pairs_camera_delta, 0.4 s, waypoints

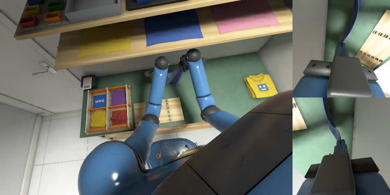R 250 -209 922, 2 3 100, -25 -97 4, 2. L 88 -169 926, 3 4 100, 22 97 -4, 2. Base. Camera 1044, -11 -38 -92

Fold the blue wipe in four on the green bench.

R: position x=-36 y=-20 z=-13 rotation rx=+11.4 ry=-5.6 rz=-3.6 grip=+3 | L: position x=-33 y=-6 z=-19 rotation rx=+11.5 ry=-5.7 rz=-5.5 grip=+1 | base forward=+0 left=+0 turn_left=+0.0
